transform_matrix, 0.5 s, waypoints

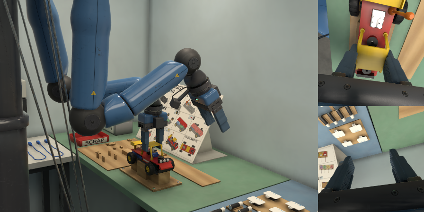R 438 -281 259, 50 -7 -87, 14 99 0, 68. L 387 -10 117, 0 0 -100, 100 -2 0, 48. Base. Camera -414 -1189 595, 56 80 -23, 82 -57 2
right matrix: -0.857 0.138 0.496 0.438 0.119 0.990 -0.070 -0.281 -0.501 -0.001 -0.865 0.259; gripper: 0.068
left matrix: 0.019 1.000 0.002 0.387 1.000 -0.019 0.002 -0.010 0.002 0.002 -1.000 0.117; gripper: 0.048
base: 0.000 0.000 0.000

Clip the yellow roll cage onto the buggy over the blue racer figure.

right matrix: -0.857 0.138 0.496 0.439 0.119 0.990 -0.070 -0.281 -0.501 -0.001 -0.865 0.259
left matrix: 0.025 1.000 0.002 0.387 1.000 -0.025 0.007 -0.011 0.007 0.001 -1.000 0.117; gripper: 0.059
